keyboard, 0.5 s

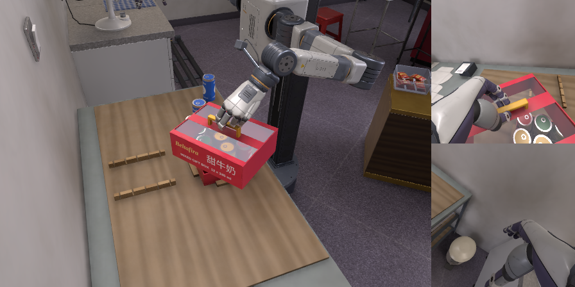R -287 515 1536, 0 100 0, -94 0 -34, 96, tips 15 -12 123, 21 106 124, 4 106 125, -13 107 122, -28 104 102. L 22 566 740, -33 91 23, 58 0 82, 9, tips 15 -34 124, 23 -58 125, 6 -58 125, -10 -42 56, -22 -41 51. Camera 1649, 0 66 75, 100 0 0

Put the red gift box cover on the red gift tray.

L> a11 w71 e20 x9
